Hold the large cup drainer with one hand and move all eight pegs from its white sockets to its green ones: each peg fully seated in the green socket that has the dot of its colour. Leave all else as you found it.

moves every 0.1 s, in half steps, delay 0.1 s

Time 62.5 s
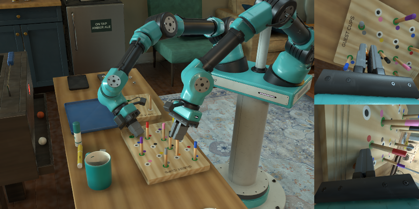C527 R485673524561562451548422460000 L516654488465591476445501583008

R500490503 L475484520500502500500
R495478512503506503500 L457484536
R487474522501512501500 L443492548500502500500
R478484538501526501500 L433496557500504500500
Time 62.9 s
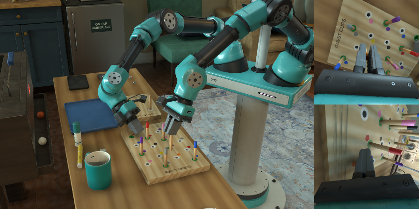C527 R484670525559564450548423458000 L509652493465591477445501584008

R475498544500536500500 L429498558500504500500
R478510538500530500500 L424500562501504501500
R487520525500518500500 L424500562501504501500
R495522510 L427500562500506500500
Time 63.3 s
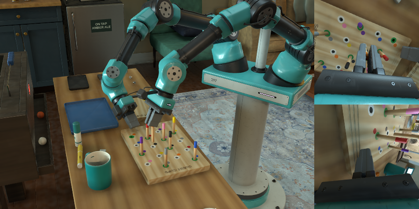C527 R479670533547564439538423448000 L493652506464591478448500585008

R497522503500502500500 L428502561
R500514500 L439508552499502501500
L451516541
L467520526
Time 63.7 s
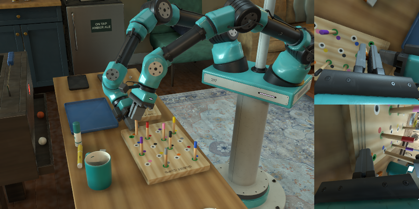C527 R479673534546564438537423448000 L479653518463591478450500587008

L481518514
L491510505
hold
hold
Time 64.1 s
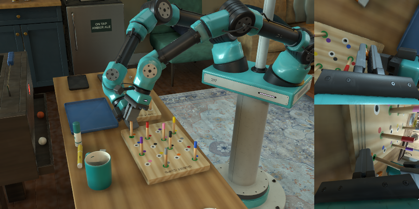C527 R479673534546563438537423448000 L475656521463590478450500587008

hold
hold
hold
L500498500
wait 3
L499502499
L500506497501500499500
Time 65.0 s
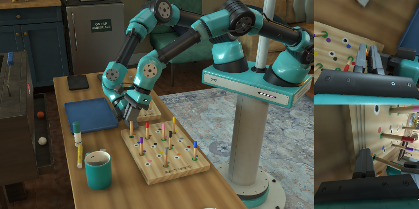C527 R479673534546563438537423449000 L475656521463590478450500587008

L500512497
L500516500
L500512500
hold
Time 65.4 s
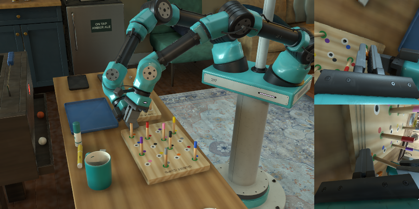C527 R479673534546563438537423449000 L475658520463591479450500587008

hold
L500510500
L500520500
L500524500
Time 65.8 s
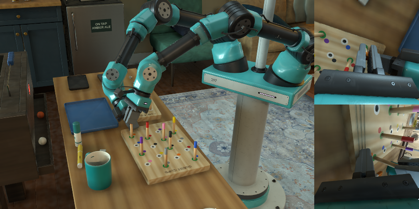C527 R479673534546563438537423449000 L475659520463591479450500587008

L500524500
L500524500
hold
hold
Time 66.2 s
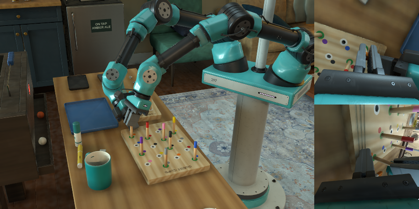C527 R479673534546563438537423448000 L475661520463591479450500587008

L500508500
L500500500
hold
L500498500
hold
hold
L500498500500500500520
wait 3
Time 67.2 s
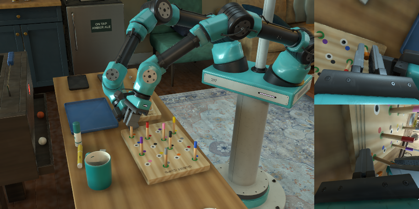C527 R479673534546563438537423448000 L475660520463591479450500587018

hold
hold
R499504501 L500490500
R498490504 L500472500
R494476511 L508452500
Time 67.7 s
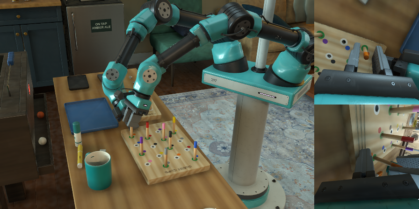C527 R479672534546564438537423448000 L475659520463591479450500587028

R486464520 L520438501
R477464537 L541436504
R470462553 L562442506
R479458564 L578450506
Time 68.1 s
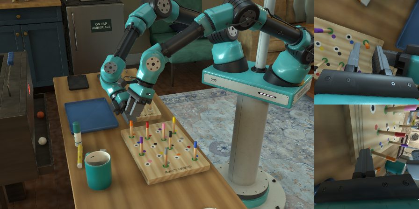C527 R476666539546564438537423448000 L480648521463591479450500587028

R496452568 L580454506
R509450564500500500540 L582454508
R516454558500500500540 L582454508
R518462548500500500540 L583454506
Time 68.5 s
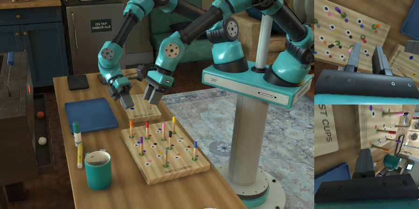C527 R474656553545564438537423448000 L496637523463590479450500587028

R515470535501500501540 L583454506
R510482520503498500540 L579458507500500500540
R505492509501498499540 L570462507500500500540
R501500501500500500540 L558470505501500499540
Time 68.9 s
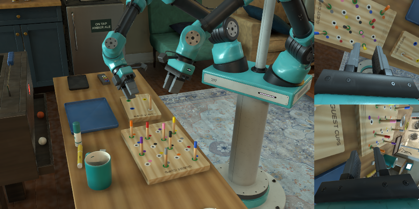C527 R477650561545565439537424447039 L516626525463590479450500587036

R500500500500500500540 L544476504501500499540
R500500500500500500540 L528484502501500499540
R500500500500500500532 L511494501500500500535
hold
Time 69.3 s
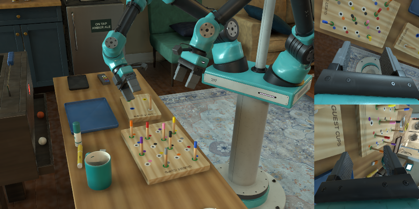C527 R477650561545564438537424447071 L524622526463591479450500587068

hold
L499500501
hold
hold
